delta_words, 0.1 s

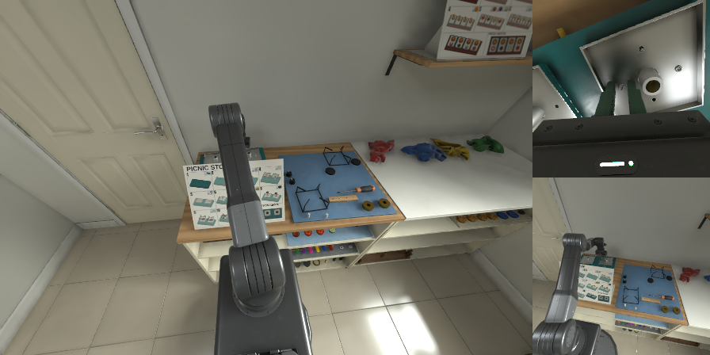R -147 687 849, 0 100 0, 100 0 -5, 17. Base. Head -6 46. Camera 759, 0 72 69, 100 0 0

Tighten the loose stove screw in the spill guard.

R near 1 ccw 3 close 17 B500500500
